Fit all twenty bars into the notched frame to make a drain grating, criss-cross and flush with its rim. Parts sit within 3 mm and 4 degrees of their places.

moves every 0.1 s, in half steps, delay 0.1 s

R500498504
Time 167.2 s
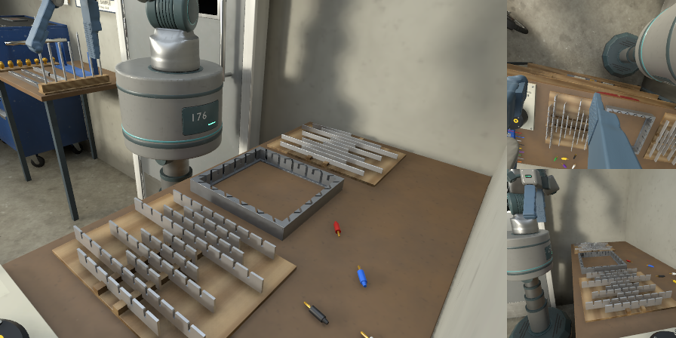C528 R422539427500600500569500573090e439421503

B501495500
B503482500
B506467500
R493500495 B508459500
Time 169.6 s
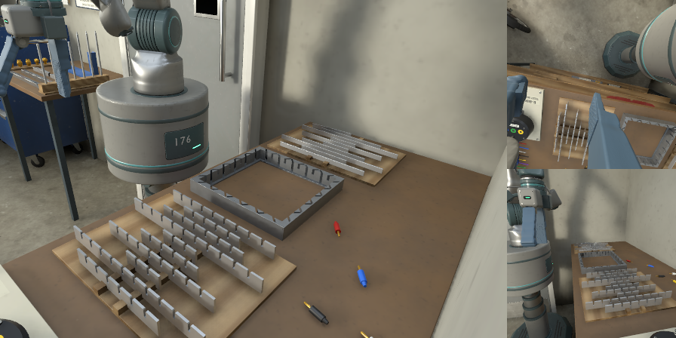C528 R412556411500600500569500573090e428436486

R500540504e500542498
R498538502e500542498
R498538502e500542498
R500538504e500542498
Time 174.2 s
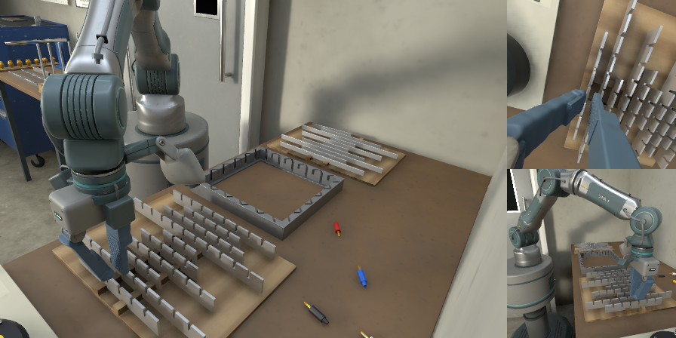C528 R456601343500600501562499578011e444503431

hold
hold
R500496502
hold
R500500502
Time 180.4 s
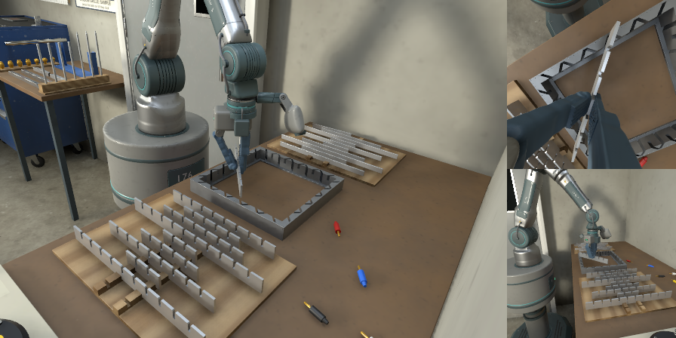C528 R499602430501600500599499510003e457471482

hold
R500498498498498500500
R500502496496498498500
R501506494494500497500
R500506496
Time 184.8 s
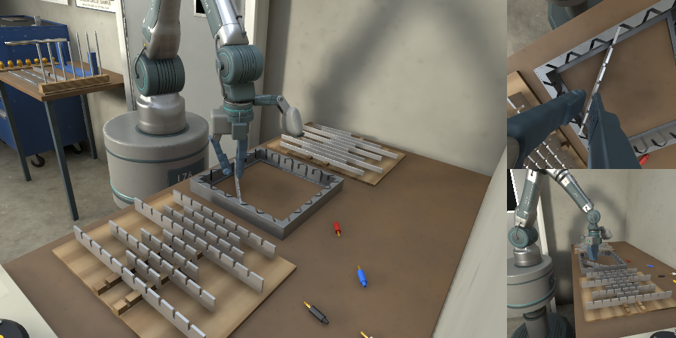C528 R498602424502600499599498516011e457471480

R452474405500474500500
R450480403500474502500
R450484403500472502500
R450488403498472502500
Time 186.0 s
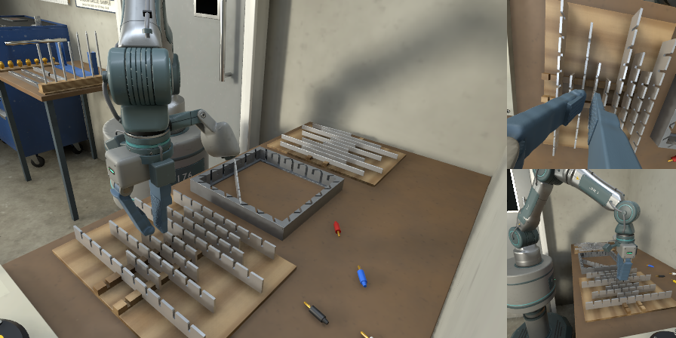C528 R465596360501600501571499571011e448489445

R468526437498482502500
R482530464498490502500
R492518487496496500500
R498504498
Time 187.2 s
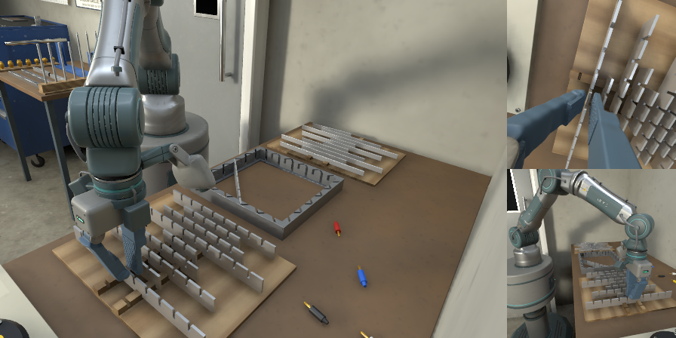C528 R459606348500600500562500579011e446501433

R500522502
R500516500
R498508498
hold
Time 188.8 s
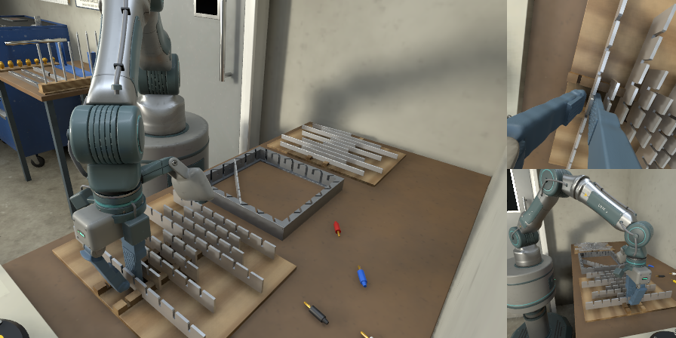C528 R459611348500600500562500579011e446503431

hold
hold
hold
hold
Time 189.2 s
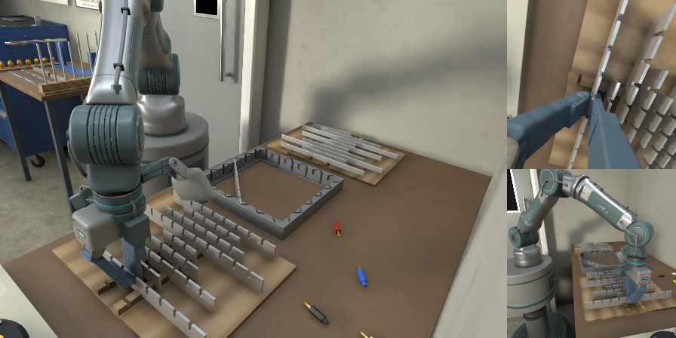C528 R459611348500600500562500578003e446503431

R500486504
R500466504
R503446508
R508438513500502500500
R520442532500508500500
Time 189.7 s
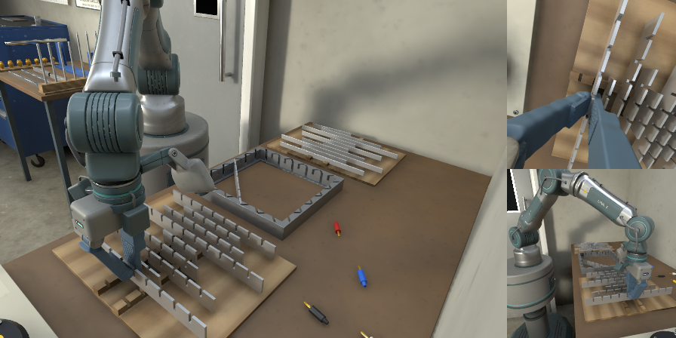C528 R459606348500600500562500579003e446501433

R537454558500516500500
R552466582500522500500
R560476594500524500500
R562484595502524500500
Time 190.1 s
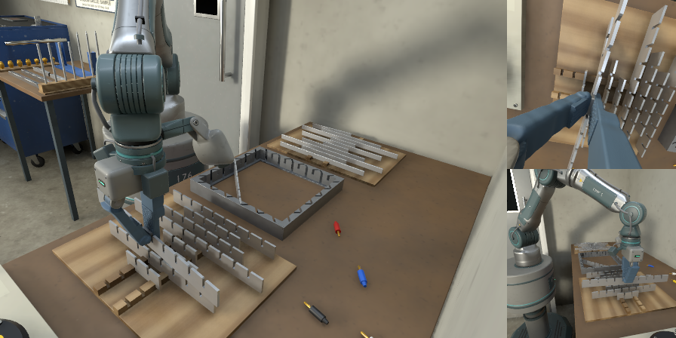C528 R467597359500600500570500571003e449491443

R562486595502524500500
R562490595502524500500
R562492595502524498500
R562494595502524498500
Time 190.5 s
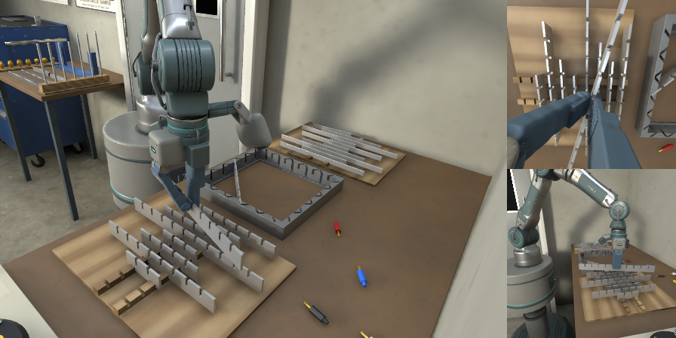C528 R480594379500600500582500557003e453482456

R562496595500526498500
R562498597500526500500
R562500597502524500500
R564504595502524498500
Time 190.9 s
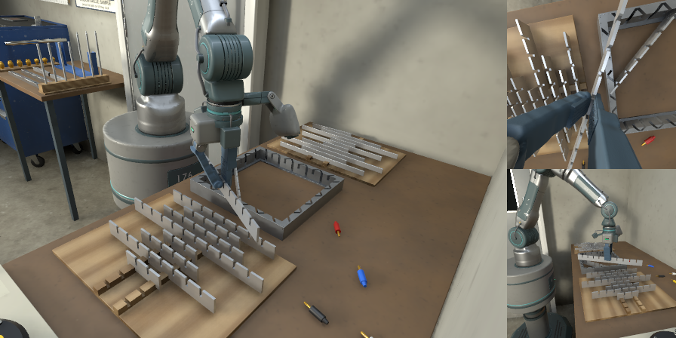C528 R494595399500600500592500540003e457476468

R564508595502524498500
R562512593500524498500
R559516590500524498500
R549522575502520498500
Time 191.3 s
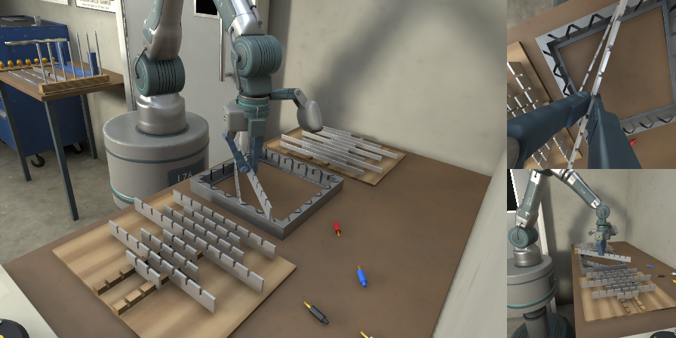C528 R508597419501600500598499522003e461473477

R533530552502512498500
R516528528502506500500
R505512509
hold
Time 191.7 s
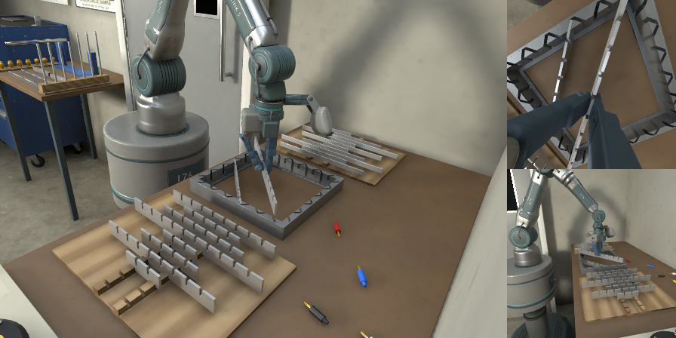C528 R515603431501600500599499511003e465474480

hold
hold
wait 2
R498498500
hold
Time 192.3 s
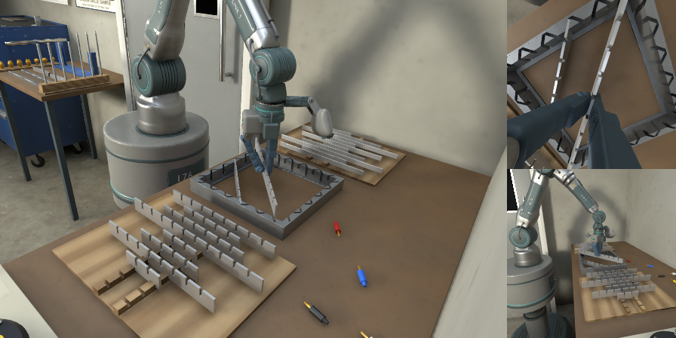C528 R516604431501600500599499511003e466474479

hold
hold
R498496498498500498500
R500496496496500498500
R500498496
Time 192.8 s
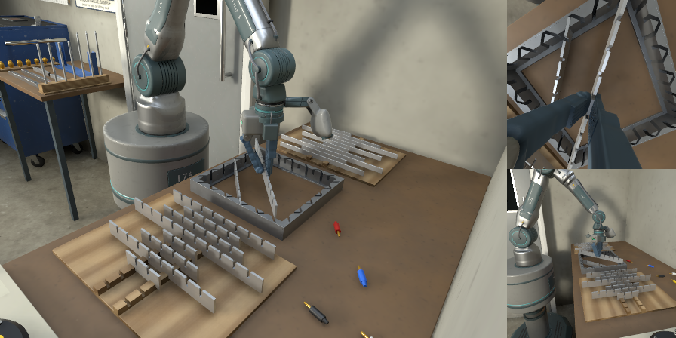C528 R515604430502600499599498511003e466474479

R500502500498500500500
R498504500
R498502502
R498502502
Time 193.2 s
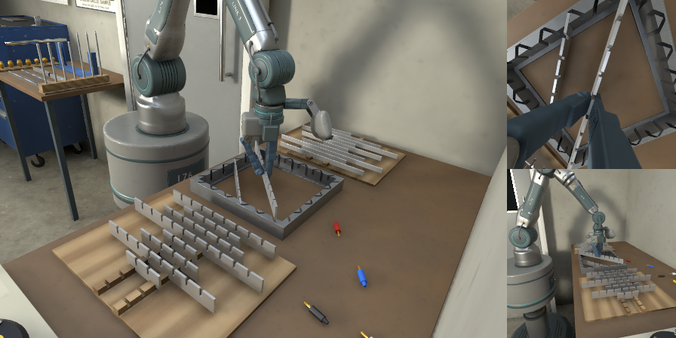C528 R515605430502600498599498511003e466474479

R499500506
R499500506
R498500504502500500500
R498502502504500500500
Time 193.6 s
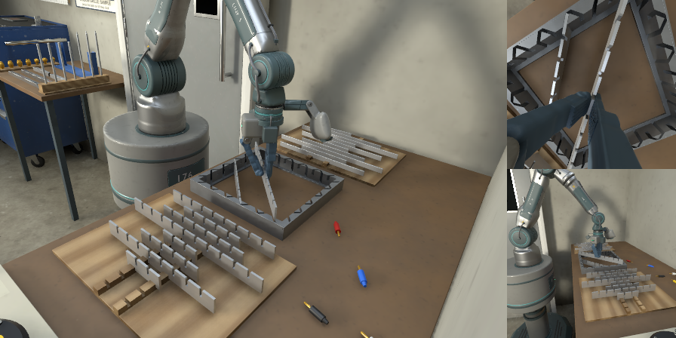C528 R515606431502600498599498511003e466474479

R498504500
R498506500
R498506502
R498506502
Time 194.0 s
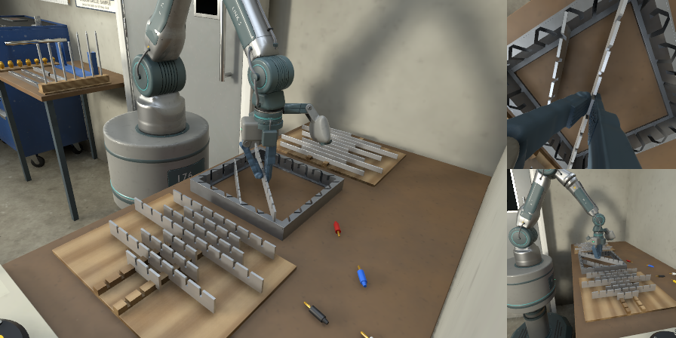C528 R515608430502600500599498511003e467475477

R498506500
R498506500
R498506500
R498506502
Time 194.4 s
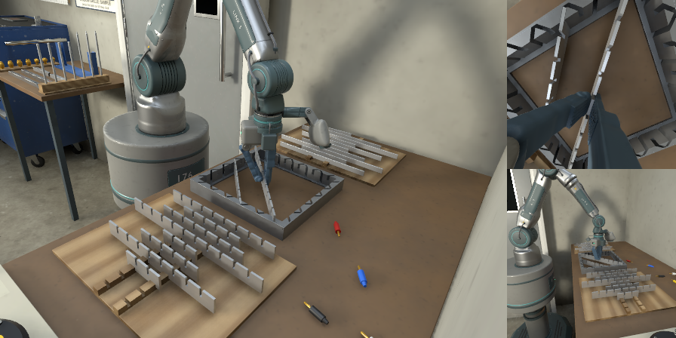C528 R515610430502600500599498511003e468476476

R498506502
R498506502
R498506500
hold
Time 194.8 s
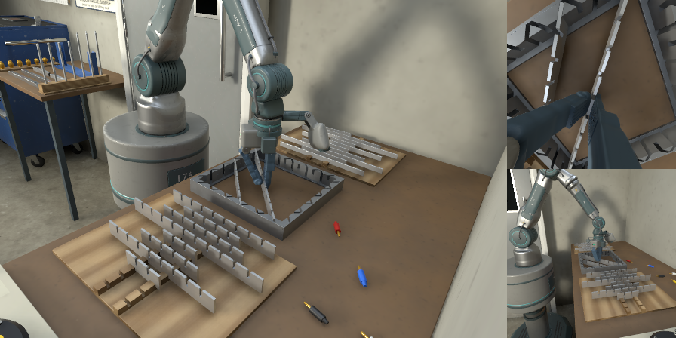C528 R515613430502600500599498511003e469477475

R498500502
hold
hold
hold
R498496500500500500510
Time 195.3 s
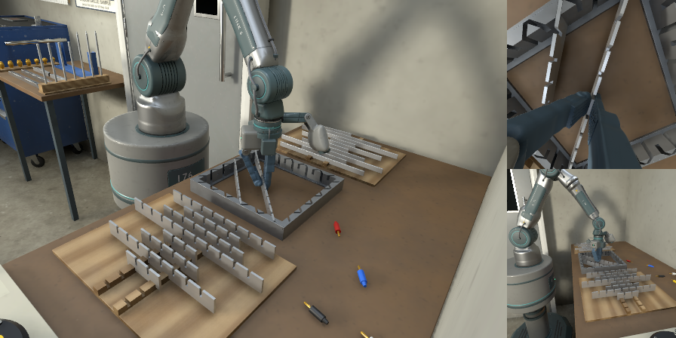C528 R515613430502600500599498511003e470477475

R498496500500500500505
hold
hold
R498498502
hold
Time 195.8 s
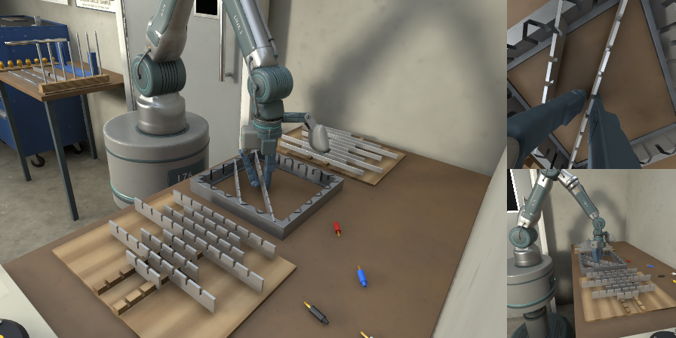C528 R515613430502600500599498511011e470477475

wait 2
R500494500
R502488502
R502474502
R500460500
R493452489500496498500
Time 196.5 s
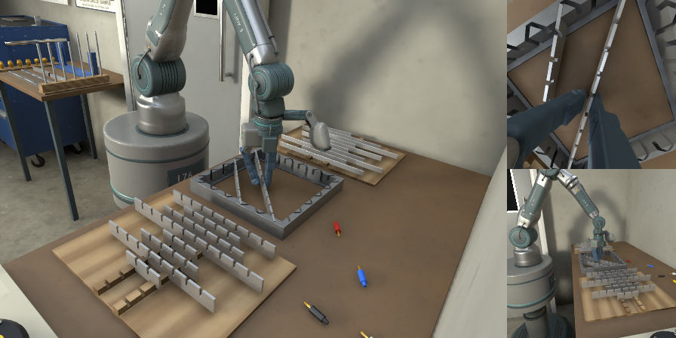C528 R516611431502600500599498511011e469476476

R483454476500492500500
R468460453500486500500
R454466435500482500500
R444474422500478500500
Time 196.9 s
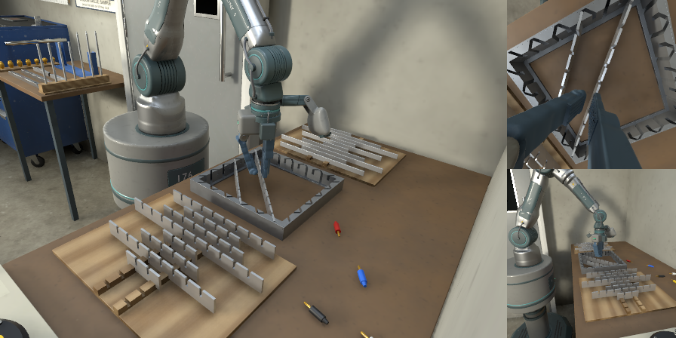C528 R511601423503600500598497519011e462474477

R444480416500476502500
R443484414500474502500
R442486416498474502500
R440488417498476502500
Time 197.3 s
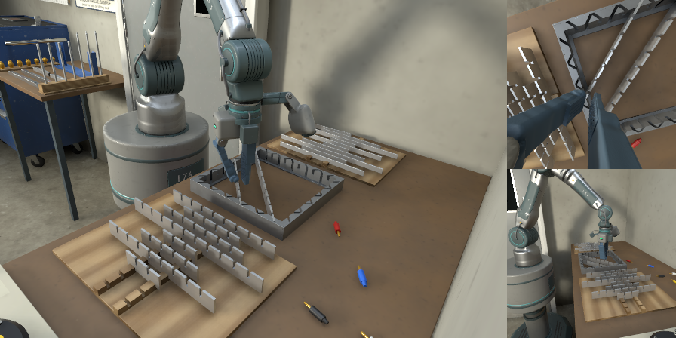C528 R499597405502600501593498536011e458476469

R442492416498476502500
R444494416498474500500
R442494416498474500500
R442496416498476502500
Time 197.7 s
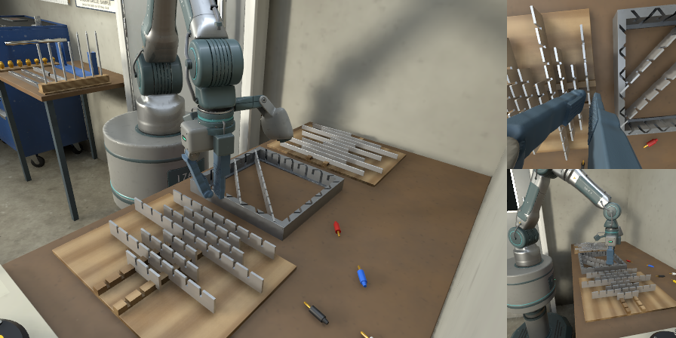C528 R488596389502600501586498551011e455479461

R442500416498476502500
R444504416498476502500
R444506416498476502500
R446512420498476502500
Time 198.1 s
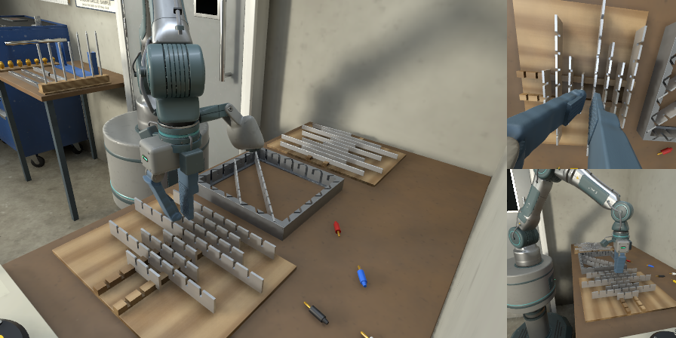C528 R475596370501600501575499566011e451486450

R449518428498478500500
R463524448498484500500
R478526470498490500500
R493518491
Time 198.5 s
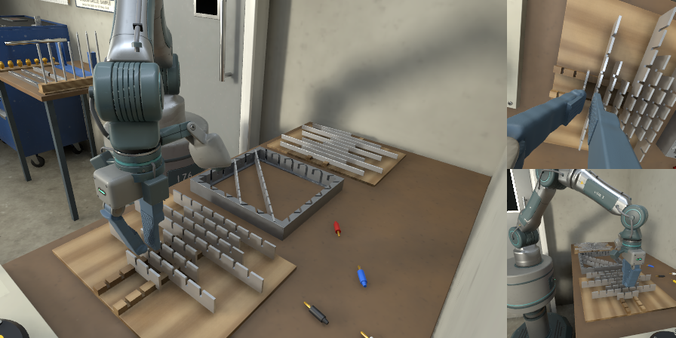C528 R464601354501600501563499578011e448496437

R498504500
hold
hold
hold
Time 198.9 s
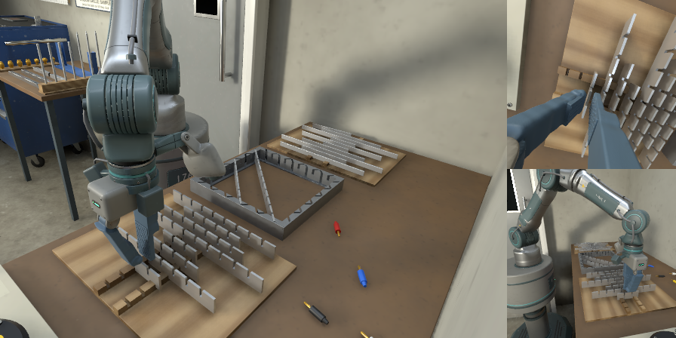C528 R463603353500600501562499579011e447497437

hold
hold
R502496504
hold
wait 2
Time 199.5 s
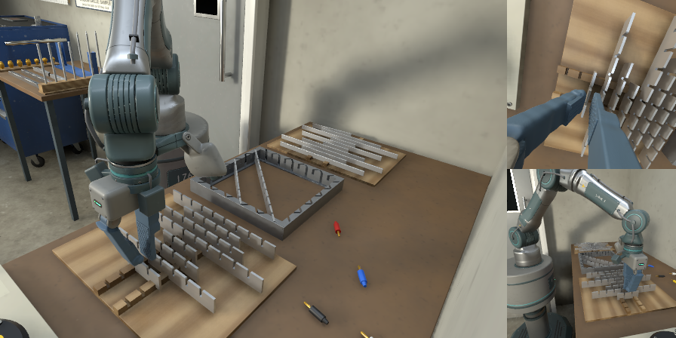C528 R464603353500600500562499578011e448496437

R498504502
R498512502
R498518502
R500522502
R500524504
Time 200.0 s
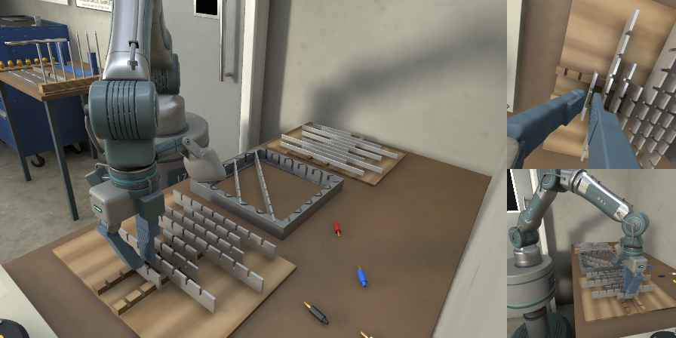C528 R464605353500600500562499578011e448497436

R500524502
R498516500
R496508500
hold
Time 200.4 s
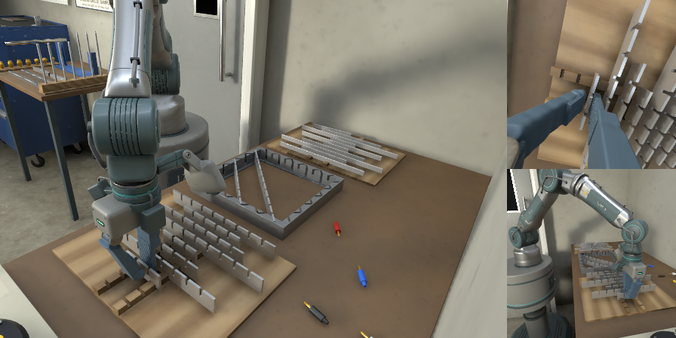C528 R463611353500600500562499578011e448500434

R498498502
R500498502
hold
R500496502500500500489
hold
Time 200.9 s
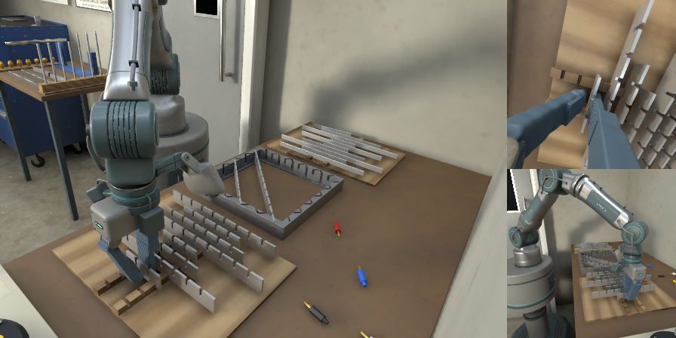C528 R463611353500600501562499578011e448500434

hold
hold
R500494502
R500478502
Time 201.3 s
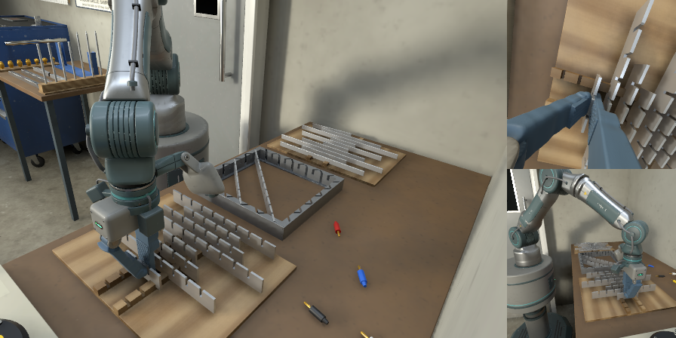C528 R463611353500600501562499578003e448500434

R500458504
R505444509500496500500
R516442516500488500500
R536452534500474500500
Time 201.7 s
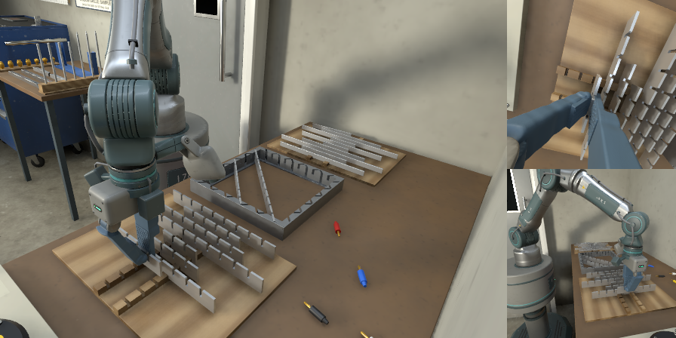C528 R464603354501600500560499580003e448497437

R555466552500460500500
R568476564500450500500
R573480570500446500500
R573486570502446500500
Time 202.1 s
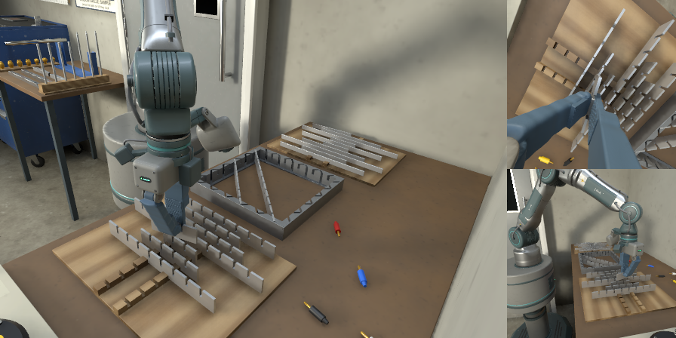C528 R478596366500600500528500596003e453488447

R573488570502446500500
R573490570502444500500
R573492570502444500500
R573494570502446500500
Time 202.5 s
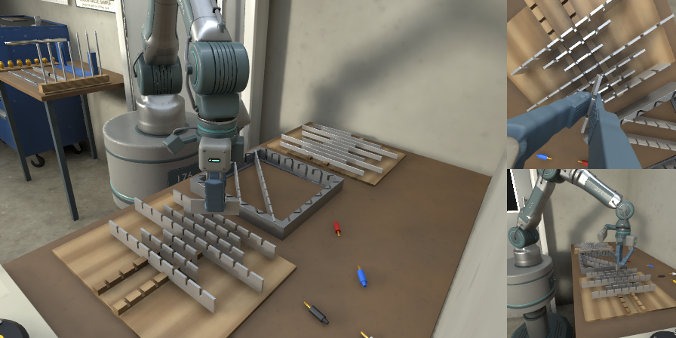C528 R492595379499600500491499600003e458485454

R573494570502446500500
R573494570502446498500
R573496570502446498500
R573498568500446500500
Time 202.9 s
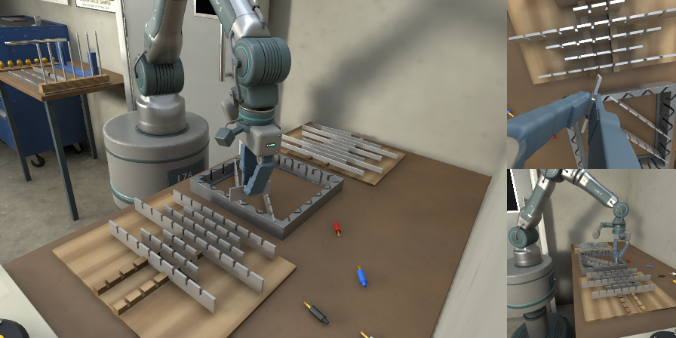C528 R508594393499600501452499588003e464482461

R573500570500446500500
R573500570502446500500
R573502570502446500500
R573504568502446498500
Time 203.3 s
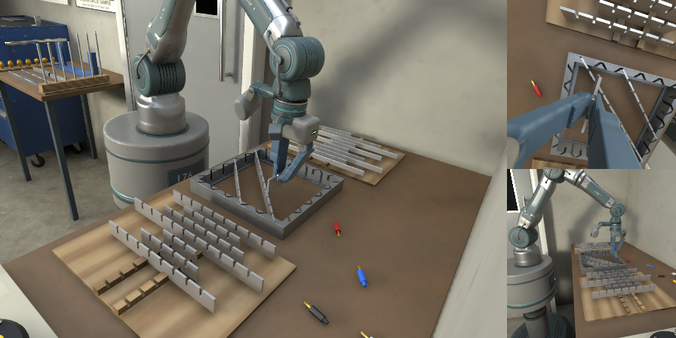C528 R524595408498600501421498562003e471481468

R573506568502444498500
R571506568500444500500
R571510568500446500500
R571514568502448498500
